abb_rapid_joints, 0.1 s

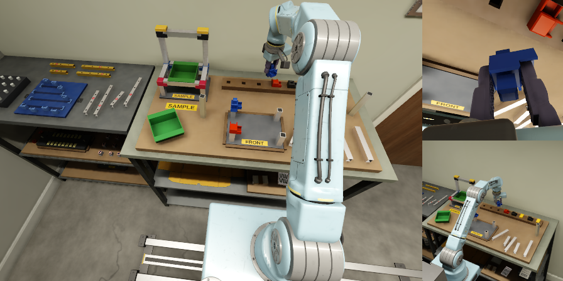R joints -2 48 2 64 -24 80 -54, 702 31 158, 0 0 -100, 57 -82 0, 25. Torso joints 535. Base. Camera 9 192 659, 54 6 -84, 10 -99 0
MoveAbsJ [-1.5,48.3,2.3,64.2,-24.3,79.8,-53.8], vmax, fine, tool0;
g_MoveTo 25.5;
Set_torso [534.6];
Set_base [0.0,0.0,0.0];

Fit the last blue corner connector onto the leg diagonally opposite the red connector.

MoveAbsJ [-2.3,46.5,0.2,66.4,-22.6,79.7,-46.0], vmax, fine, tool0;
g_MoveTo 17.5;
Set_base [0.0,-0.2,0.0];
